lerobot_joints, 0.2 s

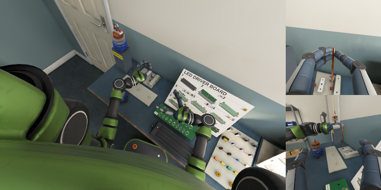R joints 4 -16 110 91 -102 4, 417 -12 221, 53 85 0, 85 -53 0, 126, tips 0 -75 146, 12 74 147, -12 74 147. L joints 9 -10 111 82 -58 14, 604 171 258, 99 -13 0, -13 -99 0, 2, tips 0 10 145, 12 -9 147, -12 -8 147. Torso joints 662. Camera 92 22 848, 43 15 -89, 33 -94 0
{"right_j1.pos": 3.7, "right_j2.pos": -15.8, "right_j3.pos": 110.1, "right_j4.pos": 90.9, "right_j5.pos": -101.7, "right_j6.pos": 4.3, "right_grip.pos": 100, "right_thumb_x.pos": 0.0, "right_thumb_y.pos": -74.9, "right_thumb_z.pos": 145.6, "right_index_x.pos": 11.5, "right_index_y.pos": 73.7, "right_index_z.pos": 146.7, "right_middle_x.pos": -11.5, "right_middle_y.pos": 73.7, "right_middle_z.pos": 146.7, "left_j1.pos": 9.2, "left_j2.pos": -10.0, "left_j3.pos": 111.5, "left_j4.pos": 82.3, "left_j5.pos": -57.6, "left_j6.pos": 13.6, "left_grip.pos": 1, "left_thumb_x.pos": 0.0, "left_thumb_y.pos": 10.1, "left_thumb_z.pos": 145.5, "left_index_x.pos": 11.5, "left_index_y.pos": -9.3, "left_index_z.pos": 146.7, "left_middle_x.pos": -11.5, "left_middle_y.pos": -8.1, "left_middle_z.pos": 147.3, "t1.pos": 662.1}

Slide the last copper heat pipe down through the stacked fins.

{"right_j1.pos": 3.7, "right_j2.pos": -15.7, "right_j3.pos": 110.0, "right_j4.pos": 90.9, "right_j5.pos": -101.7, "right_j6.pos": 4.3, "right_grip.pos": 100, "right_thumb_x.pos": 0.0, "right_thumb_y.pos": -74.8, "right_thumb_z.pos": 145.6, "right_index_x.pos": 11.5, "right_index_y.pos": 73.6, "right_index_z.pos": 146.8, "right_middle_x.pos": -11.5, "right_middle_y.pos": 73.6, "right_middle_z.pos": 146.8, "left_j1.pos": 19.7, "left_j2.pos": -14.8, "left_j3.pos": 117.3, "left_j4.pos": 85.4, "left_j5.pos": -70.3, "left_j6.pos": 13.3, "left_grip.pos": 0, "left_thumb_x.pos": 0.0, "left_thumb_y.pos": 3.1, "left_thumb_z.pos": 142.7, "left_index_x.pos": 11.5, "left_index_y.pos": -4.5, "left_index_z.pos": 145.1, "left_middle_x.pos": -11.5, "left_middle_y.pos": -1.4, "left_middle_z.pos": 144.8, "t1.pos": 662.1}
